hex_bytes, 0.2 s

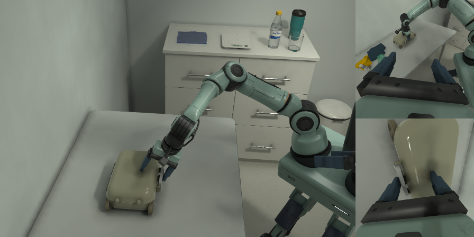R -67 892 961, -44 90 3, -90 -44 7, 78. L 402 613 719, -70 45 56, 71 35 61, 94. Camera 1730, 1 57 82, 100 -2 0

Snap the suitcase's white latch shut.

7FD7E575A7667F97EC003800800800800800800000
